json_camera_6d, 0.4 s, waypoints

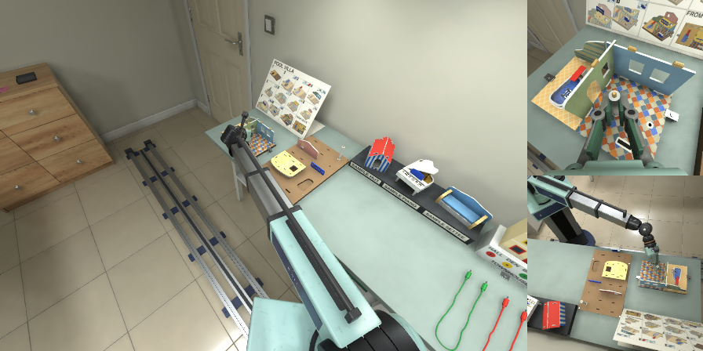R -71 -215 1120, 28 -22 93, 94 26 -22, 8. Base. Camera 789, 0 -64 -77
{"arm": {"position": [-0.071, -0.215, 1.120], "rotation": [0.194, -0.940, -0.281, 0.941, 0.259, -0.219], "gripper": 0.008}, "base": [0.000, 0.000, 0.000]}

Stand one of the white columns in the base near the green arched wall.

{"arm": {"position": [-0.071, -0.209, 1.126], "rotation": [0.194, -0.940, -0.281, 0.941, 0.259, -0.219], "gripper": 0.000}, "base": [0.000, 0.000, 0.000]}
